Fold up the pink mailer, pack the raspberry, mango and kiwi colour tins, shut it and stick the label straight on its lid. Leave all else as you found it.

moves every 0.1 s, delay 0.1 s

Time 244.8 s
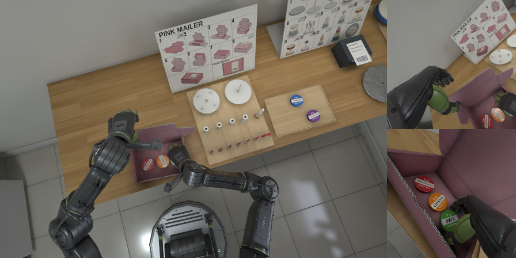C577 R480763272500600500442500582067t513506624i521587625m504587625r488589622l473590609e566737239 L452685287500600500514500401054t515488624i522419625m504419626r487418622l472416609e412679216

L499508500t500495500i500505500m500505500
L499508500t500491499i500505500m500503499r500505500l500505500
L499508501t500498500i500504500m500504500
L499507501t500493500i500504500r500505500l500505500
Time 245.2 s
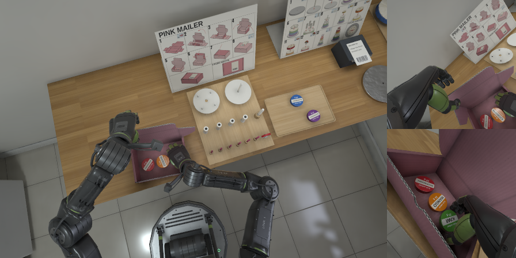C577 R480763272500600500442500582067t513506624i521587625m504587625r488589622l473590609e566737239 L451689287500600500514500401043t515481624i521424625m504423625r487423622l472421609e410682216

L500507500t501483497i500509499m500505500
L500508500t500498500i500504500m500504500r500505500l500504500
L499508500t500502501i500502500m500504500
L499508500t499504502i500502501m500504501r500505500l500504500
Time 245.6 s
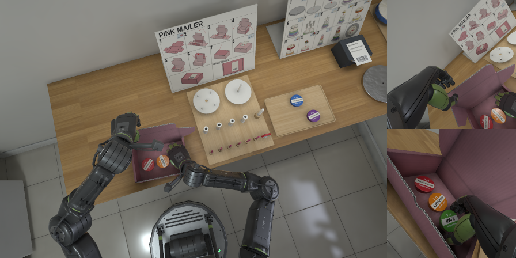C577 R480763271500600500442500582067t513506624i521587625m504587625r488589622l473590609e566737239 L451692288500600500514500401025t516469622i521431625m504427625r487428622l472427609e409684217

L499508500m500504501
L499507500t500497500i500501500m500501500
L500504500500501500500t501489498i500505499m500503499
Lt500499500i500501500m500502500
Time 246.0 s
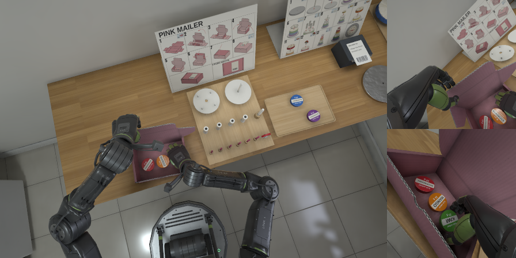C577 R480763272500600500442500582067t513505624i521587625m504587625r488589622l473590609e567737239 L451696288500600500514500401025t515472624i521433625m504431625r487433622l472430609e407687217

L500499500500500500500t500503500
Lt499499501i500503500m500505500r500506500l500505500
L500499499t500497501i500504500m500506500
Lt500496500i500505500m500506500r500506500l501506500
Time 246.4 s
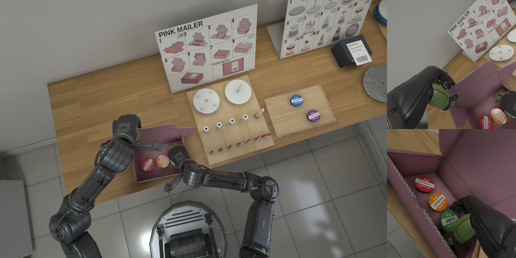C577 R480763272500600500442500582067t513506624i521587625m504587625r488589622l473590609e566737239 L451697288500600500514500401018t515469624i521436625m504436625r487437622l472433609e407687217

Lt500495500i500504500m500505500r500506500l501506500
Lt500495500i500505500m500506500r500506500l500506500
Lt500496500i500505500m500506500r500506500l500506500
Lt500495500i500505500m500506500r500506500l500506500
